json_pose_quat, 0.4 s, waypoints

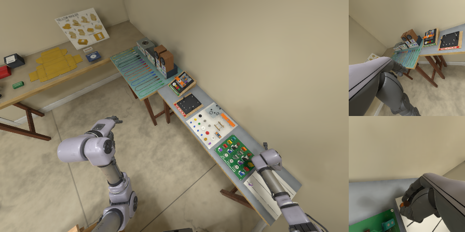R 223 -632 81, 0 0 -100, -32 -95 0, 10, tips 15 35 124, 22 61 125, 5 60 125, -12 42 56, -28 39 51. L 427 265 373, 7 6 -100, -99 15 -6, 96, tips 15 12 123, 26 -105 124, 5 -106 125, -16 -106 122, -40 -102 103. Base. Head -6 64. Camera 221 -6 930, 43 -4 -90, -10 -100 0
{"right": {"position": [0.223, -0.632, 0.081], "rotation": [0.002, 0.987, -0.163, 0.002], "gripper": 0.010, "thumb": [0.015, 0.035, 0.124], "index": [0.022, 0.061, 0.125], "middle": [0.005, 0.060, 0.125], "ring": [-0.012, 0.042, 0.056], "little": [-0.028, 0.039, 0.051]}, "left": {"position": [0.427, 0.265, 0.373], "rotation": [0.045, -0.651, 0.758, 0.003], "gripper": 0.096, "thumb": [0.015, 0.012, 0.123], "index": [0.026, -0.105, 0.124], "middle": [0.005, -0.106, 0.125], "ring": [-0.016, -0.106, 0.122], "little": [-0.040, -0.102, 0.103]}, "base": [0.000, 0.000, 0.000], "head": [-0.099, 1.122]}

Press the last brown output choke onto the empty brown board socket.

{"right": {"position": [0.298, -0.576, 0.081], "gripper": 0.000, "thumb": [0.017, 0.050, 0.119], "index": [0.021, 0.053, 0.122], "middle": [0.005, 0.053, 0.122], "ring": [-0.012, 0.043, 0.056], "little": [-0.028, 0.040, 0.051]}, "left": {"position": [0.428, 0.265, 0.373], "rotation": [0.045, -0.651, 0.758, 0.002]}}
